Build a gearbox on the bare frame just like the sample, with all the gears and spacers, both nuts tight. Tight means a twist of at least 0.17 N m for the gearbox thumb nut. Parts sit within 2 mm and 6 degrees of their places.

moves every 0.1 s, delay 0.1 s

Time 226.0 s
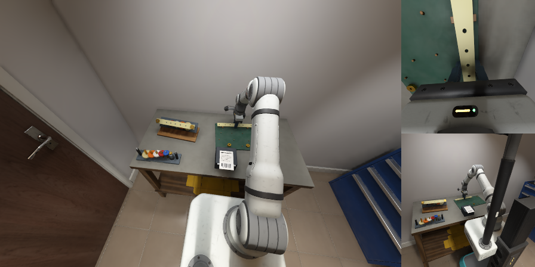C551 R566681421500600500504500600031e556564350 E508551

R500491500
R500480500
R500469500
R500457500
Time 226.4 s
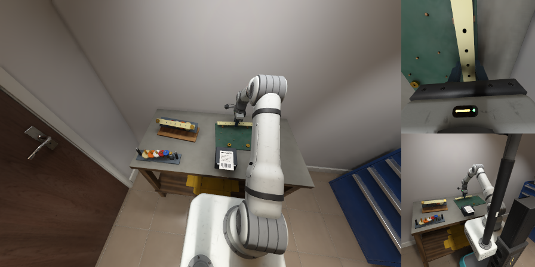C551 R566675421500600500504500600031e556561348 E508551

R500449499
R498445499
R493447497
R478458490
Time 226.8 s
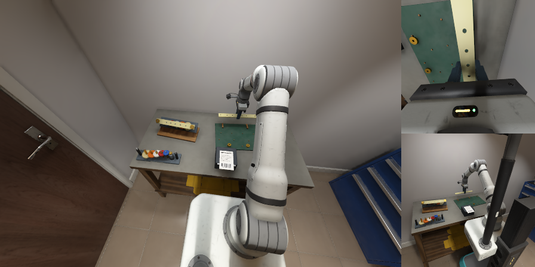C551 R565654421500600501505499600031e555551341 E508551

R463472483499501500500
R454486478
R451494477500501500500
R450500476
